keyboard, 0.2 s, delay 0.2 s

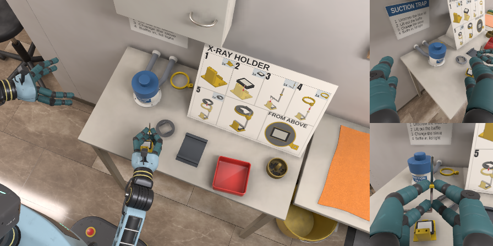R -114 1148 437, 8 21 98, 99 5 -9, 2, tips 19 -9 130, 19 10 131, -19 7 130, -19 -7 130. L -370 997 550, 81 43 41, 46 0 -89, 112, tips 19 66 131, 19 -66 131, -19 -66 131, -19 66 131. Base. Camera 1252, 0 92 38, 100 0 0

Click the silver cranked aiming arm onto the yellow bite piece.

R> d12 f4 s11 l2 x2
